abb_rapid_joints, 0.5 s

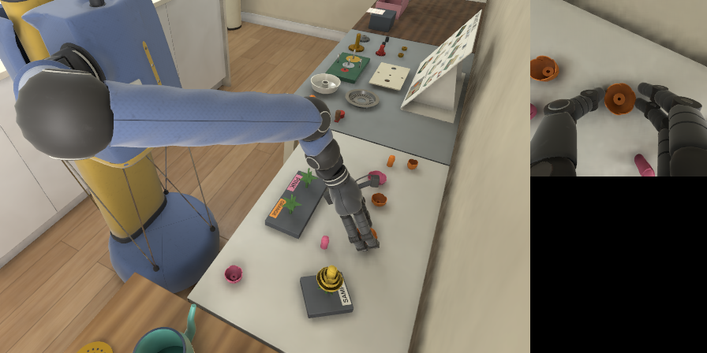R joints 117 29 -123 102 -52 -10 -128, 932 -114 30, 54 7 -84, 30 -95 11, 52, tips 0 -34 180, 15 41 179, -15 39 181. Torso joints 528. Base. Camera 939 -704 749, -32 63 -70, 89 46 0
MoveAbsJ [117.4,28.8,-123.0,101.9,-51.8,-10.5,-128.0], vmax, fine, tool0;
g_MoveTo 52.2;
Set_thumb [0.0,-34.4,179.6];
Set_index [15.2,41.2,178.5];
Set_middle [-15.2,39.3,181.4];
Set_torso [528.3];
Set_base [0.0,0.0,0.0];

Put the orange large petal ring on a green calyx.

MoveAbsJ [120.7,29.6,-121.6,104.9,-56.3,-9.5,-123.0], vmax, fine, tool0;
g_MoveTo 48.3;
Set_thumb [0.0,-32.7,179.4];
Set_index [15.2,41.3,178.5];
Set_middle [-15.2,35.2,180.4];
Set_base [-0.2,0.0,0.0];
